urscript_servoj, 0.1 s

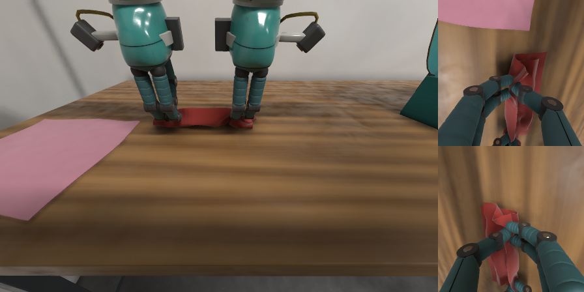R joints 96 44 -68 121 65 -96 -85, 445 -41 837, 29 0 -96, -96 0 -29, 0, tips 0 -8 144, 12 0 145, -12 4 146. L joints 102 55 -75 126 -110 87 95, 443 88 838, 27 0 -96, 96 0 27, 0, tips 0 8 146, 12 -5 147, -12 -5 147. Torso joints 398. Base. Head 0 35. Camera 186 0 941, 82 0 -57, 0 -100 0
servoj([1.6839, 0.7765, -1.1826, 2.1170, 1.1376, -1.6690, -1.4774]) # right
rq_move(255) # right
set_thumb([0.000, -0.008, 0.144]) # right
set_index([0.012, 0.000, 0.145]) # right
set_middle([-0.012, 0.004, 0.146]) # right
servoj([1.7755, 0.9627, -1.3162, 2.2035, -1.9251, 1.5166, 1.6545]) # left
rq_move(255) # left
set_thumb([0.000, 0.008, 0.146]) # left
set_index([0.012, -0.005, 0.147]) # left
set_middle([-0.012, -0.005, 0.147]) # left
set_torso([0.398])
set_base([0.000, 0.000, 0.0000])
set_head([-0.0023, 0.6107])

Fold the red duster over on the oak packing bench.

servoj([1.6731, 0.7732, -1.1968, 2.1370, 1.1073, -1.6686, -1.4565]) # right
set_thumb([0.000, 0.012, 0.133]) # right
set_index([0.012, -0.014, 0.137]) # right
set_middle([-0.012, -0.013, 0.136]) # right
servoj([1.7612, 0.9597, -1.3280, 2.2244, -1.9610, 1.5167, 1.6790]) # left
set_thumb([0.000, -0.018, 0.131]) # left
set_index([0.012, 0.016, 0.136]) # left
set_middle([-0.012, 0.014, 0.137]) # left
